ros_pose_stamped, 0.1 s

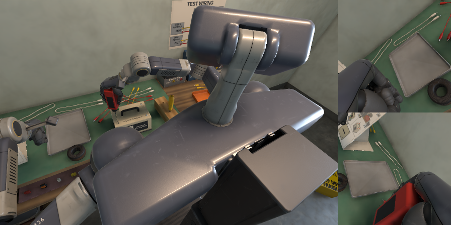R 454 162 269, 0 15 -99, 70 71 11, 36, tips 8 14 123, 21 64 126, 4 66 127, -12 55 122, -28 56 109. L 394 439 219, 0 0 -100, -100 0 0, 0, tips 21 -44 80, 18 -47 124, 6 -43 74, -10 -40 66, -22 -39 59. Base. Camera -118 230 789, 57 -38 -73, -48 -87 8
right_pose: {position: {x: 0.4540, y: 0.1616, z: 0.2691}, orientation: {x: -0.376, y: -0.924, z: -0.070, w: 0.027}}
right_gripper: {position: 0.0359}
right_thumb: {thumb_x: 0.0084, thumb_y: 0.0141, thumb_z: 0.1233}
right_index: {index_x: 0.0205, index_y: 0.0635, index_z: 0.1261}
right_middle: {middle_x: 0.0042, middle_y: 0.0664, middle_z: 0.1271}
right_ring: {ring_x: -0.0124, ring_y: 0.0550, ring_z: 0.1219}
right_little: {little_x: -0.0277, little_y: 0.0564, little_z: 0.1093}
left_pose: {position: {x: 0.3941, y: 0.4385, z: 0.2194}, orientation: {x: -0.705, y: 0.709, z: 0.000, w: 0.002}}
left_gripper: {position: 0.0000}
left_thumb: {thumb_x: 0.0214, thumb_y: -0.0438, thumb_z: 0.0803}
left_index: {index_x: 0.0176, index_y: -0.0475, index_z: 0.1245}
left_middle: {middle_x: 0.0061, middle_y: -0.0434, middle_z: 0.0742}
left_ring: {ring_x: -0.0098, ring_y: -0.0403, ring_z: 0.0660}
left_little: {little_x: -0.0222, little_y: -0.0388, little_z: 0.0595}
base: {forward: 0.0000, left: 0.0000, turn_left: 0.000}

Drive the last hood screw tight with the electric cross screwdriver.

right_pose: {position: {x: 0.4529, y: 0.1419, z: 0.2807}, orientation: {x: -0.396, y: -0.915, z: -0.074, w: 0.024}}
right_gripper: {position: 0.0210}
right_thumb: {thumb_x: 0.0128, thumb_y: 0.0491, thumb_z: 0.1144}
right_index: {index_x: 0.0198, index_y: 0.0411, index_z: 0.1171}
right_middle: {middle_x: 0.0046, middle_y: 0.0518, middle_z: 0.1217}
right_ring: {ring_x: -0.0124, ring_y: 0.0558, ring_z: 0.1223}
left_pose: {position: {x: 0.3943, y: 0.4385, z: 0.2193}, orientation: {x: -0.705, y: 0.709, z: 0.001, w: 0.002}}
left_thumb: {thumb_x: 0.0220, thumb_y: -0.0447, thumb_z: 0.0812}
left_index: {index_x: 0.0169, index_y: -0.0481, index_z: 0.1242}
left_middle: {middle_x: 0.0061, middle_y: -0.0434, middle_z: 0.0741}
left_ring: {ring_x: -0.0098, ring_y: -0.0402, ring_z: 0.0662}
left_little: {little_x: -0.0224, little_y: -0.0390, little_z: 0.0596}
base: {forward: 0.0000, left: 0.0001, turn_left: 0.000}
